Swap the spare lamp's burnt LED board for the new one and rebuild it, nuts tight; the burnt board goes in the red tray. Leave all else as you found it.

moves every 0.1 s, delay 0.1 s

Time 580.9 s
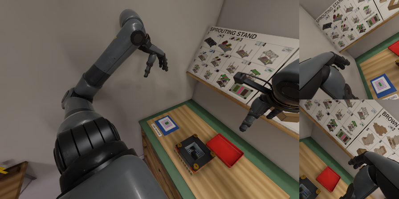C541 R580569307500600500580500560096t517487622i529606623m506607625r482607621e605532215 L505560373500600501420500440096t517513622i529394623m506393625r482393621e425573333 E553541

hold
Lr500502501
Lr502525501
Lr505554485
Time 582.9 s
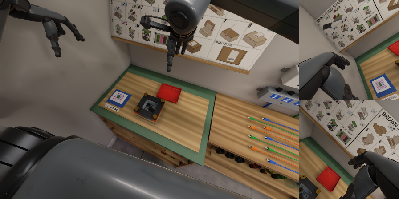C555 R517564345500600500528500596096t517487622i529606623m506607625r482607621e593527285 L418555353500600501472501404096t517513622i529394623m506393625r487460567e378568272 E516556

hold
hold
hold
L508508497500507500500t500498501i500501501m500502500
L518517494499514500500t500493502i499507501m500507500
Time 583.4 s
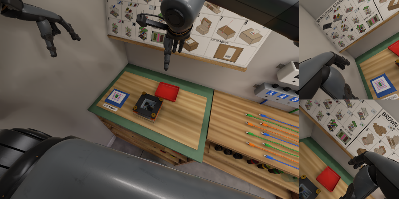C555 R516564345500600500527500596096t517487622i529606623m506607625r482607621e592527286 L418556352500600501468500405096t517512622i529395624m506393625r487460567e378569271 E516556

L526525492499521500500t500489502i499511501m500512500
L533531490500526499500t500490501i499514501m500512500
L536535489500529499500t500488500i499512500m500512500
L536535489500529500500t500490500i499511500m500512500
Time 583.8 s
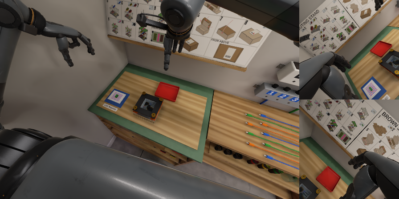C555 R516564345500600500527500596096t517487622i529606623m506607625r482607621e592527286 L432570348500600500436500423073t517499624i527410625m506408625r487460567e380577270 E516556

L535534489500529500500t500490500i499511500m500512500
L536534489500529499500t500489500i499511500m500512500
L536534489500529499500t500490500i499510500m500511500
L535534489500529499500t500491500i500505500m500505500
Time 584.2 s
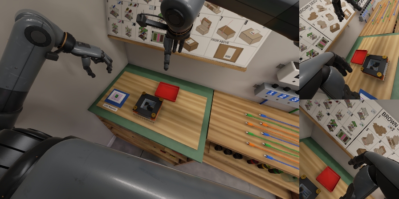C555 R516564345500600500527500596096t517487622i529606623m506607625r482607621e592527286 L447585343499600500409499459046t517486624i526424625m506423625r487460567e382581271 E516556

L535534490500529499500t500498499i500503499m500502499
L535535489500529499500t501480496i499512498m500511497r500500498
L535534489500529500500t500498500i500501500m500502500r500499500
L536534489500529500500t501488498i500505499m500505499r500500499
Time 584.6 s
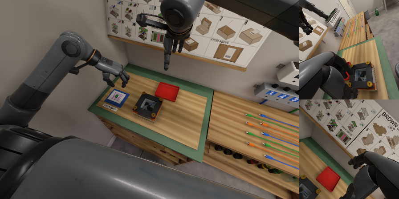C555 R516564345500600500527500596096t517487622i529606623m506607625r482607621e592527286 L463601338499600499400500502024t518473622i525433624m506431623r487460566e386583279 E516556

L536534490501529499500t499507502i501494501m500496502r500500501
L535534490501528499500t499505501
L535534490500528499500t499507501m500496501
L535534489500529500500i500499500
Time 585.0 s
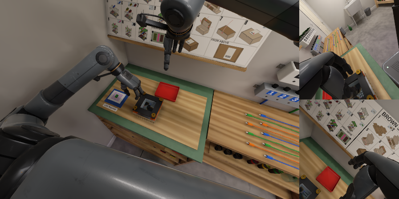C555 R516564345500600500527500596096t517487622i529606623m506607625r482607621e592527286 L479616334500600500411500545034t517478624i526427625m506428625r487460567e395588290 E516556

L536534489500529500500
L535534490500528499500
L535534490500529499500
L533532490501527500500
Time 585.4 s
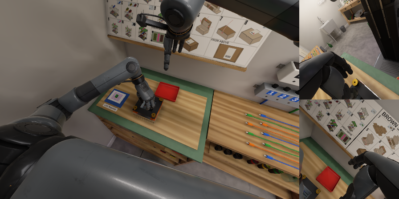C555 R516564345500600500527500596096t517487622i529606623m506607625r482607621e592527286 L494632329500600499439501579036t517479624i526427625m506427625r487460567e411593301 E516556

L527525492501522500500
L519517494501515499500
L509509497500508499500
L502503499500502500500
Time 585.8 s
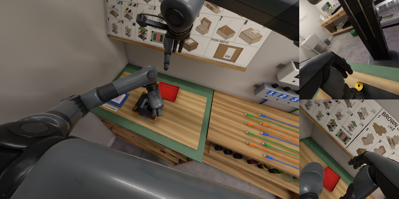C555 R516564345500600500527500596096t517487622i529606623m506607625r482607621e592527286 L503641327500600500460500592036t517479624i526427625m506427625r487460567e422595306 E516556

hold
hold
L499509499
L499518498
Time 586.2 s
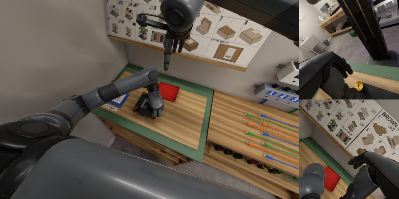C555 R516564345500600500527500596096t517487622i529606623m506607625r482607621e592527286 L503642327500600500460500592036t517479624i526427625m506427625r487460567e422596306 E516556

L498520498
L498519499
L499517499500500499500
L500514500
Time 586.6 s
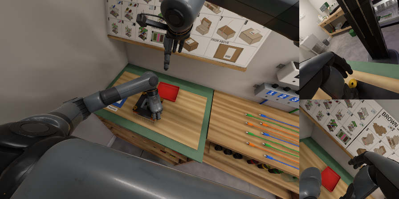C555 R516564345500600500527500596096t517487622i529606623m506607625r482607621e592527286 L502651326500600500460500592036t517479624i526427625m506427625r487460567e423598304 E516556

L500507500
L500502500
hold
hold
L500500499500499500500t500494500i499505500m500506500
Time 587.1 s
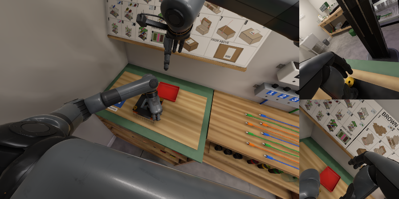C555 R516564345500600500527500596096t517487622i529606623m506607625r482607621e592527286 L502653326500600500460500592036t517479624i526427625m506427625r487460567e423598303 E516556

Li499510500m500511500
L500500500500499500500i500505500m500505500
L500500500500498501500i499505500m500505500
Lt501495499i500501499m500501499
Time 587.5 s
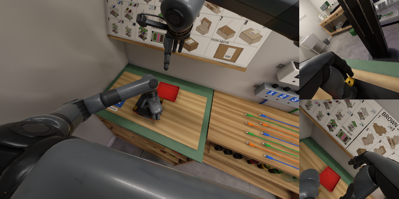C555 R516564345500600500527500596096t517487622i529606623m506607625r482607621e592527286 L502653326500600500458500591023t517475624i525435625m506435625r487460567e423599303 E516556

L500500499500495500500t501487497i500505499m500505498r500500497
L501500499500477500500t501486496i500505498m500505497
L501499499500458500500t501486496m500505498r500500497
L501498498500450500500t502485496i500506498m500506498r500500497e471514461
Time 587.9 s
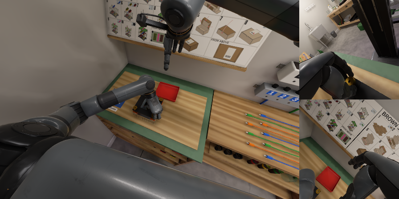C555 R516564345499600500527500596096t517487622i529606623m506607625r482607621e592527286 L502653326499600500437500578019t517472623i525437624m506436624r487460564e419600300 E516556

L502498499501448500500t502483495i499507498m500507497r500500497
L502499499501448499500t502482495m500508497r500500497
L502500500500451499500t503481495i499509498m500510497r500500497e490516450
L501499500500469499500
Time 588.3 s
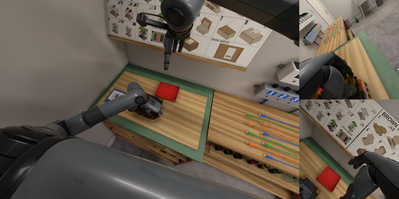C555 R516564345500600500527500596096t517487622i529606623m506607625r482607621e592527286 L503653326500600500400500503018t516471623i525437624m506436624r487460560e409607277 E516556

Lt503481494r500499498
hold
Lt502484495i499507497m500508496r500499498
L501500500500496500500t502487496i500505498m500506497r500499498
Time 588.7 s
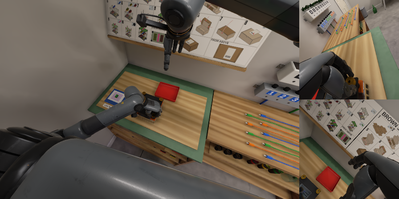C555 R516565345500600500527500596096t517487622i529606623m506607625r482607621e592527286 L503653326500600500400500494018t517472623i525437624m506436624r487459558e408609273 E516556

L501499501500477500500r500499499
L501498502500457500500m500506498e518521453
L501498502500448500500t501484496i499507498r500499500
L501499502501446500500t501482495i499508498m500507498
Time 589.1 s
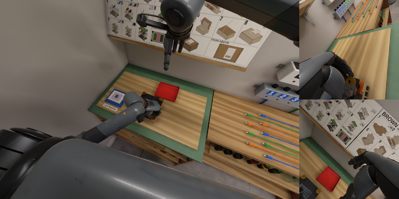C555 R516564345500600500527500596096t517487622i529606623m506607625r482607621e592527286 L503653326500600499417500444019t517472623i525437624m506436624r486457556e416616257 E516556

L501500503501446501500t501480494i499509497m500509497
L500501503500449501500e545509468
L500501503501469501500m500508497
L500501503501489500500e506501500
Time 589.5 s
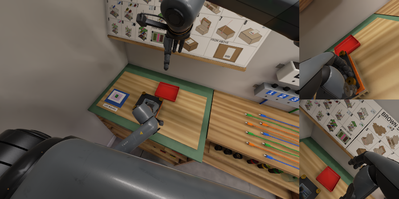C555 R516564345499600500527500596096t517487622i529606623m506607625r482607621e592527287 L503653326500600500468500405018t517472623i525438624m506437624r486457556e431620243 E516556

hold
hold
L500500502500486501500e503501507
L500500501500470501500e508503515
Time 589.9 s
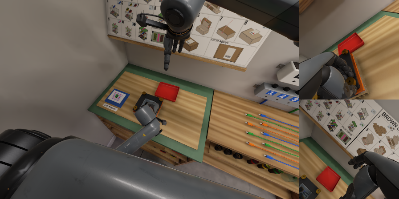C555 R516564345500600500527500596096t517487622i529606623m506607625r482607621e592527286 L503653326500600500480500402018t517472623i525438624m506437624r486457556e433620243 E516556

L500500500500465501500e511504520
L500500500500467500500e512503522
L499500500500480500500
hold
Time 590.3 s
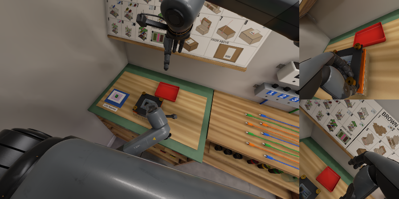C555 R516564345500600500527500596096t517487622i529606623m506607625r482607621e592527286 L503653326500600501524501403018t516472623i525438624m506437624r486457556e437622250 E516556

L500500500499499500500
hold
hold
Lt502485496i500506498m500507497e495500507
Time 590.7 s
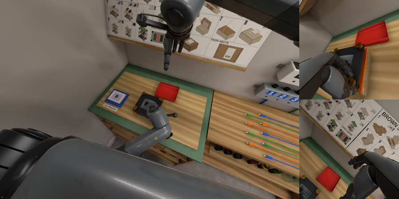C555 R516564345500600500527500596096t517487622i529606623m506607625r482607621e592527286 L503653326500600500525500403018t516472623i525438624m506437624r486457556e438622250 E516556

L499501500500501501500t501495499i500502499m500502499
L499501500500502501500t500501500i500499500m500499500e494500506
L500500500500505500500t500501500i500499500e492499504
L500499500500524500500t499501500i500498500m500498500e471495507
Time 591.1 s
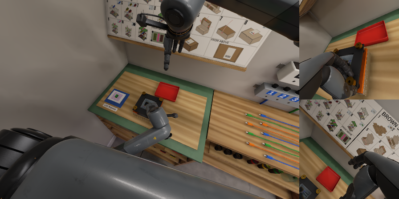C555 R516564345499600500527500596096t517487622i529606623m506607625r482607621e592527286 L503653326499600500521500402022t516474624i525436624m506435624r486457556e435621253 E516556

L499498499500546500500t500502500i500498500m500498500
L499497498500555500500t500505500i501494500m500493500r500501502
L498497499500556499500t500506500i501494501m500493500r500501505e442472535
L499498500499557499500t500503500m500495500r500501505
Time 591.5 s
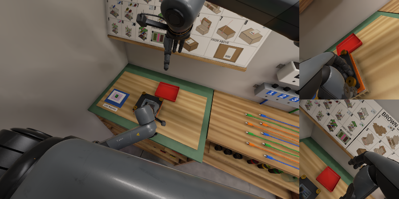C555 R516564345500600500527500596096t517487622i529606623m506607625r482607621e592527286 L503652326499600500449500414032t516478624i526431624m506429625r487458559e412613263 E516556

L499498500499557499500i500497501r500501505
L500498500500555499500t501500500r500501505
L501498499500555499500i500499500r500501504
L500499499499554499500r500501503
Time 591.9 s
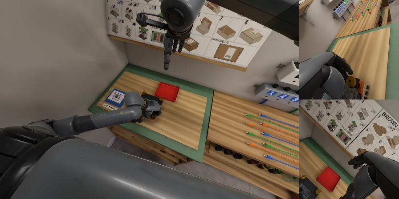C555 R516564345500600500527500596096t517487622i529606623m506607625r482607621e592527286 L503652326499600501402499482035t517479624i526428625m506427625r487459565e399593288 E516556

L500499499499553500500e513467549
L501499499499554500500
L501500499498556499500
L499502500498556499500
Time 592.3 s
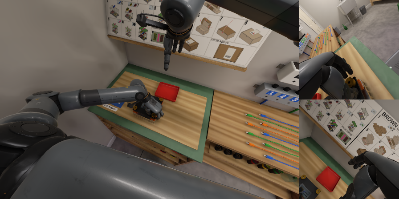C555 R516564345500600500527500596096t517487622i529606623m506607625r482607621e592527286 L503652326499600501419499559035t517479624i526428625m506427625r487460567e408584307 E516556

L499502501499554500500
L500501501499535500500
L500500500499514500500
L500500499
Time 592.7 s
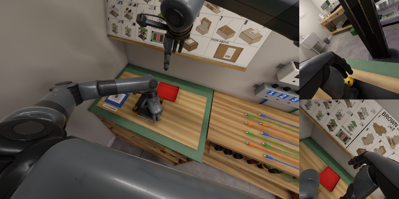C555 R516564345499600500527500596096t517487622i529606623m506607625r482607621e592527286 L502653326500600500460500592035t517479624i526428625m506427625r487460567e419584314 E516556

hold
Lt500498500i500503500m500502500
Lt500492500i499506500m500508500
L501500500500499500500t500490500m500510500
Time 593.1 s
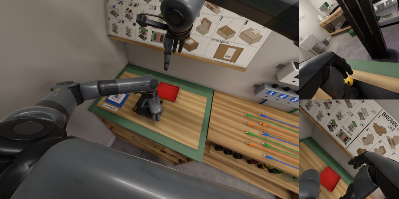C555 R516564345500600500527500596096t517487622i529606623m506607625r482607621e592527286 L502653326500600500460500592030t517477624i526431625m506430625r487460567e420584314 E516556

L500499500500498500500t500496500i499506500m500505500
L500499499t500500499i500501500m500500499
L500499499501499500500t500494498i500503499m500502499r500500499
L501499499501496500500t501487497i500505498m500505498r500500497
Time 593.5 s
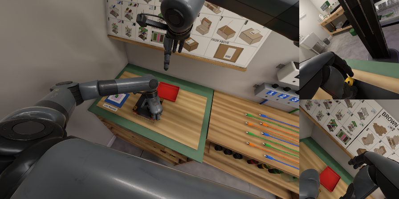C555 R516564345500600500527500596096t517487622i529606623m506607625r482607621e592527286 L502653326500600500458500591022t517474623i525435625m506435624r487460566e419584314 E516556

L502499499500477500500t501483496i499507498m500507498
L503498498500455500500r500500497
L503498497500446500500t501484495i500506498m500508497r500500497
L503498498500445499500r500500497
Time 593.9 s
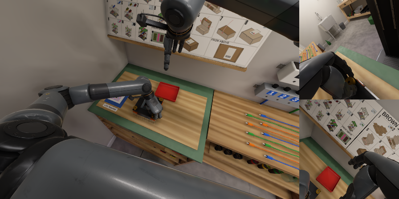C555 R516564345499600500527500596096t517487622i529606623m506607625r482607621e592527286 L503653326499600500422499563018t517472623i525438624m506436624r487460563e411584309 E516556

L502498499501446499500i500505499r500500497e471510465
L502499501501448499500r500500497
L501499502501449499500e490531453
L500498502501448499500r500499498
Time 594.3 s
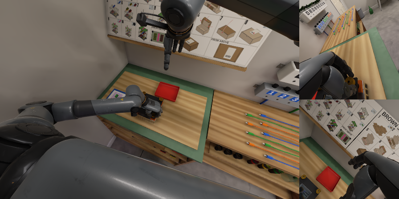C555 R516564345499600500527500596096t517487622i529606623m506607625r482607621e592527286 L503653326499600500402499480018t517471623i525438624m506436624r487460559e398592289 E516556

L500499502501446500500
L500499502501444500500
L500499502501442500500t501485496r500499499
L500499501501442501500
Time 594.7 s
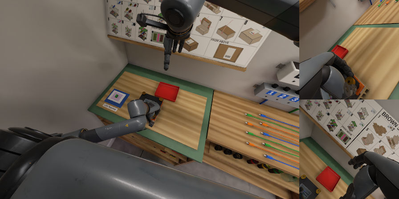C555 R516564345499600500527500596096t517487622i529606623m506607625r482607621e592527286 L503653326500600499450500414018t517471623i525438624m506435624r487459557e411612265 E516556

L500499501500442501500
L499500502500444501500
L499500501501463501500
L499500500501486501500
